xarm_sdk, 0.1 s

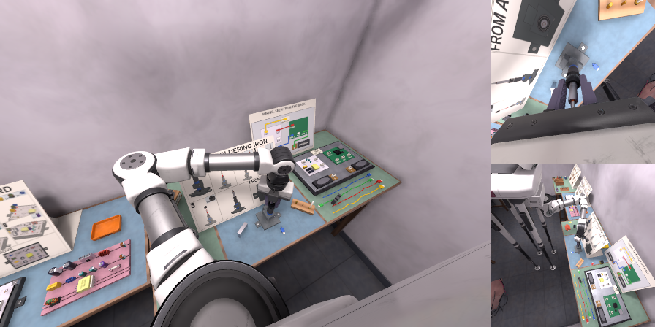R 529 -217 138, 0 1 -100, -58 -82 0, 26. Base. Camera 247 -24 684, 67 -21 -71, -30 -95 0
arm.set_servo_cartesian([528.8, -217.1, 138.0, -179.7, 0.1, -35.4])
arm.set_gripper_position(202)
base.move(0.0, 0.0, 0.0)

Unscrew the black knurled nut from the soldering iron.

arm.set_servo_cartesian([528.4, -218.1, 137.9, -179.7, -0.4, -4.4])
arm.set_gripper_position(0)
base.move(-0.1, -0.1, 0.0)
